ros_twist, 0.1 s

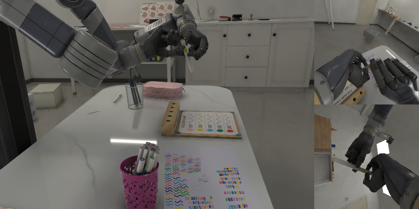R 512 64 307, 96 -28 -4, 24 73 64, 0, tips 15 37 105, 19 55 109, 6 45 63, -10 43 56, -22 42 51. L 508 81 269, -39 -71 -58, -90 42 8, 0, tips 13 -36 106, 19 -56 109, 6 -45 63, -10 -43 56, -22 -42 51. Base. Camera 553 -769 404, -16 93 -33, 99 15 -3

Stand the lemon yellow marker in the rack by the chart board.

right_twist: {linear: {x: -0.001, y: -0.002, z: 0.005}, angular: {x: -0.01, y: 0.00, z: 0.02}}
right_gripper: {position: 0.000}
right_thumb: {thumb_x: 0.007, thumb_y: -0.008, thumb_z: 0.010}
right_index: {index_x: 0.000, index_y: 0.000, index_z: 0.000}
right_middle: {middle_x: 0.000, middle_y: 0.000, middle_z: 0.000}
right_ring: {ring_x: 0.000, ring_y: 0.000, ring_z: 0.000}
right_little: {little_x: 0.000, little_y: 0.000, little_z: 0.000}
left_twist: {linear: {x: 0.003, y: 0.004, z: -0.008}, angular: {x: 0.02, y: 0.03, z: 0.01}}
left_gripper: {position: 0.000}
left_thumb: {thumb_x: 0.000, thumb_y: 0.000, thumb_z: 0.000}
left_index: {index_x: 0.000, index_y: 0.000, index_z: 0.000}
left_middle: {middle_x: 0.000, middle_y: 0.000, middle_z: 0.000}
left_ring: {ring_x: 0.000, ring_y: 0.000, ring_z: 0.000}
left_little: {little_x: 0.000, little_y: 0.000, little_z: 0.000}
cmd_vel: {linear: {x: 0.000, y: 0.000}, angular: {z: 0.00}}
